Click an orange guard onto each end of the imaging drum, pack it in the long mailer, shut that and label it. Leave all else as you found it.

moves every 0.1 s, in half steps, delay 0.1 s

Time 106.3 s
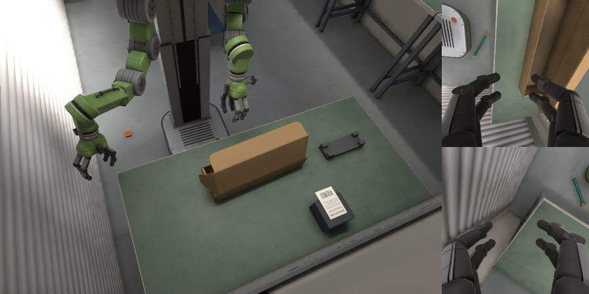C561 R396723356490594468561531573076t519454647i518545647m482545646r482454647e419703444 L521713408498594467547471417052t518534647i518466647m482466647r482534647e525698495

B461524442
B457528434
B454530429
B452532425
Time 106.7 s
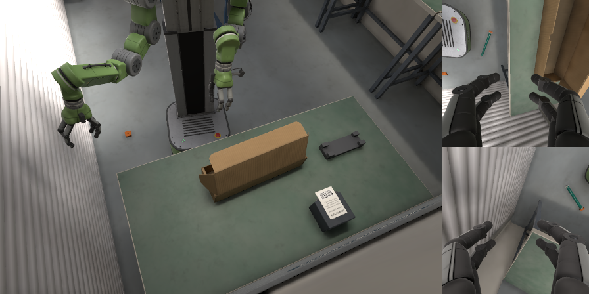C561 R376722388486594469572532562076t519454647i518545647m482545646r482454647e413703468 L507712420493594467534471411052t518534647i518466647m482466647r482534647e525698503

B451532424
B452532425
B454530428
B456528433
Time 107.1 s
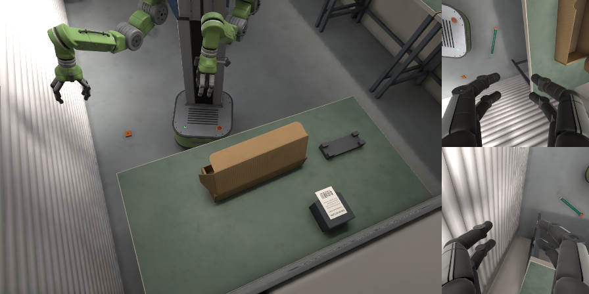C561 R354722443478594474585532542076t519454647i518545647m482545646r482454647e410703516 L490712442485594469510471405052t518534647i518466647m482466647r482534647e528698518

B461525441
B467521450
B475516460
B482511472
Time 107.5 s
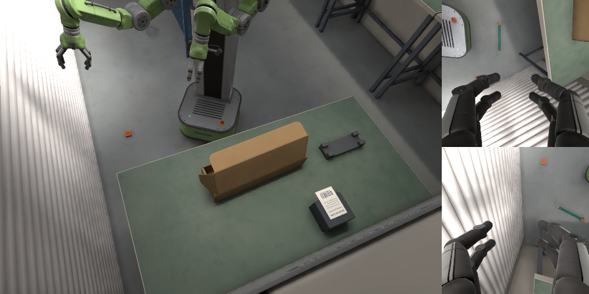C561 R349722480474594477591532528076t519454647i518545647m482545646r482454647e414703538 L482712457480594472495470405052t518534647i518466647m482466647r482534647e530698525

B491505486
hold
L497502497
hold
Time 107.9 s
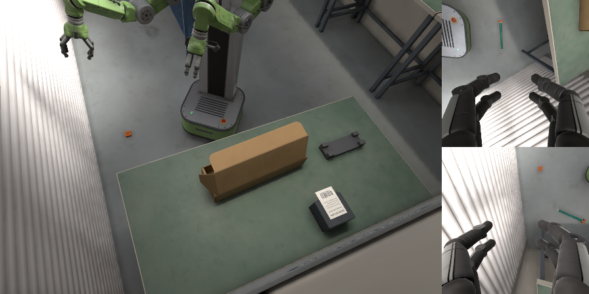C561 R348721492473594478592532523076t519454647i518545647m482545646r482454647e416703546 L480712462479594473490471405052t518534647i518466647m482466647r482534647e532698528

hold
hold
hold
hold
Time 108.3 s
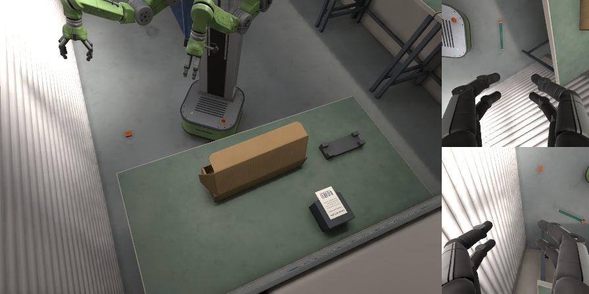C561 R347722491473594479592532524076t519454647i518545647m482545646r482454647e416703546 L479712461479594473490471405052t518534647i518466647m482466647r482534647e532698528

hold
hold
R502500501 L502502501
R504504502e500506500 L504506502e500506500
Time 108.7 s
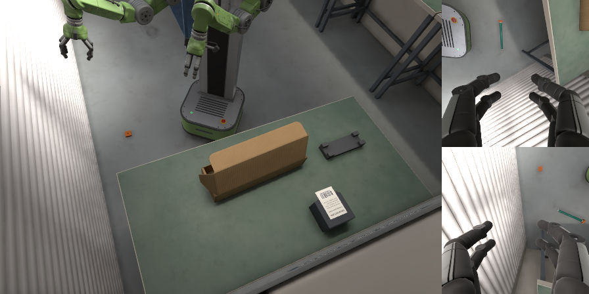C561 R347722491473594479592532523076t519454647i518545647m482545646r482454647e416703546 L479712462479594473490471405052t518534647i518466647m482466647r482534647e532698528

R503510503e500514500 L503512503e498514499
R503518503e498522499 L503518503e499522497
R504526502e499528497 L504526502e499528497
R503532499e499534497 L502534501e499534497
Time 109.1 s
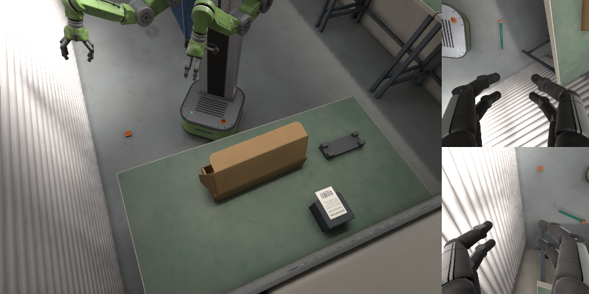C561 R347725492473594479592532523076t519454647i518545647m482545646r482454647e416706546 L479715462479594473490471405052t518534647i518466647m482466647r482534647e532701528

R502538501e500540500 L502540501e500540500
R502544501e500544500 L502544501e500544500
R504550502e502548501 L504550502e500550500
R504550502e502548501 L504550502e500550500
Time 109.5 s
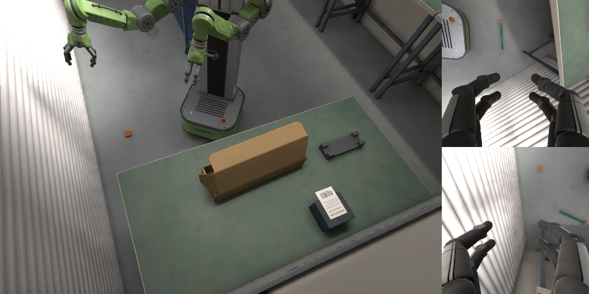C561 R347734491473594479592532523076t519454647i518545647m482545646r482454647e416714546 L479724462479594473490471405052t518534647i518466647m482466647r482534647e532709528

R502544501e500546500 L504548502e500546500
R502540501e498544499 L504542502e498544499
R501542503e498544499 L502542501e499544497
R503542503e500544500 L502542501e499544497
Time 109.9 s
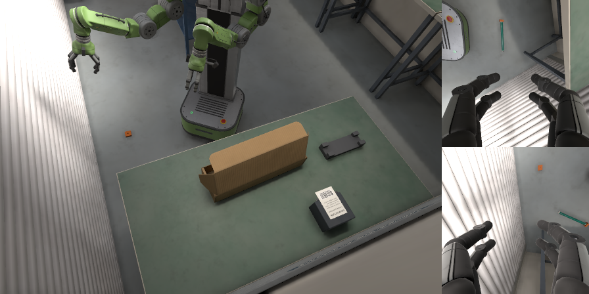C561 R347744491473594479592532524076t519454647i518545647m482545646r482454647e416725547 L480735462479594473490471405052t518534647i518466647m482466647r482534647e532720528

R504542502e500544500 L504542502e500544500
R502540501e499544497 L504542502e500544500
R502540501e499544497 L502544501e498544499
R502542501e500544500 L502546501e498546499
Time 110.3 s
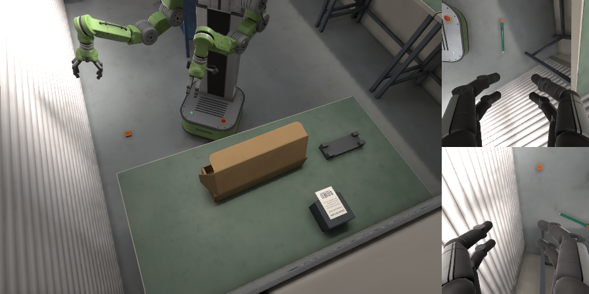C561 R347754492473594479592532523076t519454647i518545647m482545646r482454647e416734547 L480744462479594473490471405052t518534647i518466647m482466647r482534647e532729528

R502542501e500544500 L502542501e498544499
R504542502e500544500 L504540502e498542499
R504538502e498542499 L504540502e498542499
R502540501e498544499 L502542501e500544500
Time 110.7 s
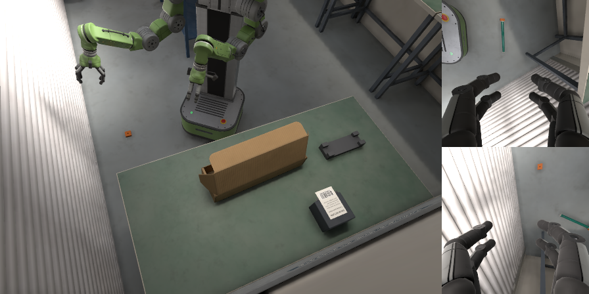C561 R347764492473594479592532523076t519454647i518545647m482545646r482454647e416744547 L479754462479594473490471405052t518534647i518466647m482466647r482534647e532739528

R502544501e498544499 L502544501e498544499
R502542501e500544500 L502542501e498544499
R502540501e500542500 L502542501e500544500
R502538501e500542500 L503540503e500542500
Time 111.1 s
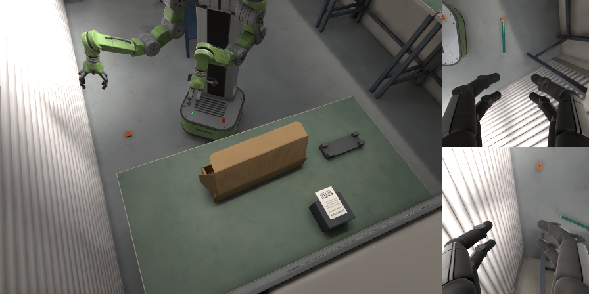C561 R347774491473594479592532523076t519454647i518545647m482545646r482454647e416754547 L479764462479594473490471405052t518534647i518466647m482466647r482534647e532749528

R504540502e500542500 L503542503e500542500
R504538502e500542500 L502538501e499540497
R502538501e500542500 L502540501e499540497
R502540501e498542499 L502540501e498542499
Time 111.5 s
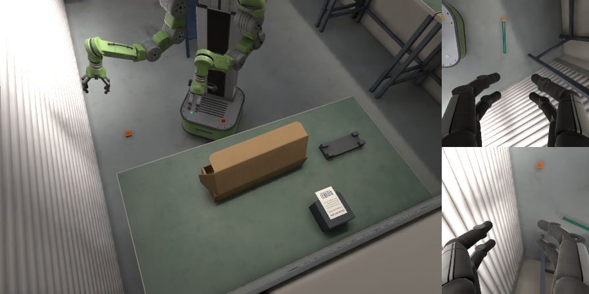C561 R348783492473594479592532523076t519454647i518545647m482545646r482454647e416763547 L480773462479594473490471405052t518534647i518466647m482466647r482534647e532758528

R502540501e498542499 L502542501e498542499
R502538501e500540500 L502538501e498542499
R502536501e500538500 L504538502e500540500
R501536503e500538500 L504536502e500538500
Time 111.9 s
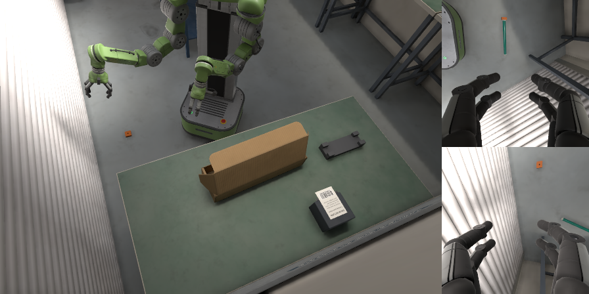C561 R347793491473594479592532523076t519454647i518545647m482545646r482454647e416774547 L479783462479594473490471405052t518534647i518466647m482466647r482534647e532769528

R501536503e500540500 L502538501e500538500
R502536501e498540499 L502536501e498538499
R502536501e501540498 L502538501e498540499
R502538501e500540500 L502538501e498540499
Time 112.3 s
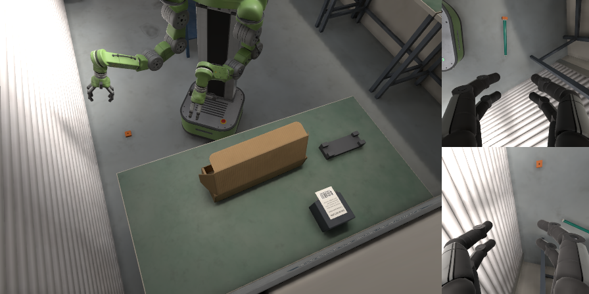C561 R347800492473594479592532523076t519454647i518545647m482545646r482454647e416780547 L480790462479594473490471405052t518534647i518466647m482466647r482534647e532775528

R502538501e500540500 L502538501e500540500
R504534502e500538500 L502534501e498538499
R502526501e499532497 L502530501e499532497
R502520501e497528497 L502522501e497526497
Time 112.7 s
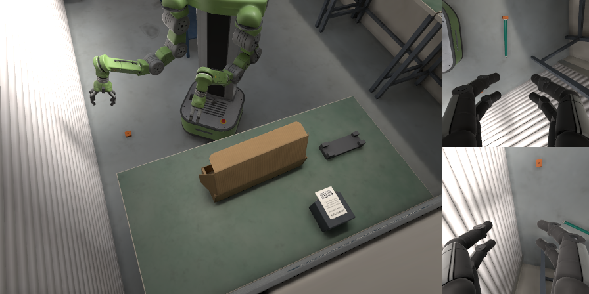C561 R347808492473594479592532523076t519454647i518545647m482545646r482454647e416789547 L480798462479594473490471405052t518534647i518466647m482466647r482534647e532784528

R502514501e497520497 L501514503e499518497
Re498510499 L501508503
hold
hold
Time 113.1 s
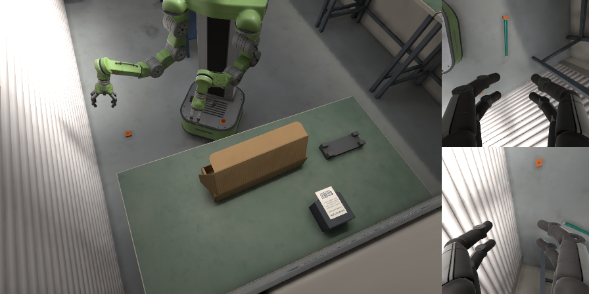C561 R347812491473594479592532524076t519454647i518545647m482545646r482454647e415793546 L479802462479594473490471405052t518534647i518466647m482466647r482534647e532788528

hold
hold
R502502501
R502506501e501506498 L502506501e499508497
R502512501e500514500 L502514501e499516497
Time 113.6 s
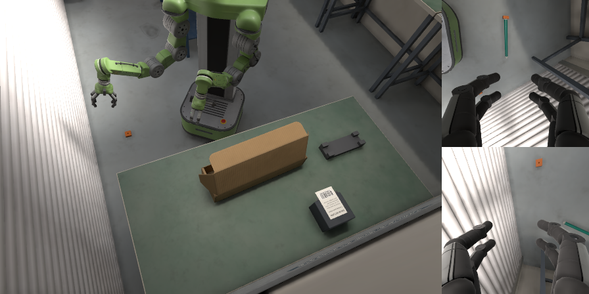C561 R347812492473594479592532523076t519454647i518545647m482545646r482454647e416793546 L479802462479594473490471405052t518534647i518466647m482466647r482534647e532788528

R502520501e501522498 L502522501e501522498
R502526501e500528500 L502528501e502526501
R502534501e502532501 L502534501e502532501
R502538501e502534501 L502538501e502536501
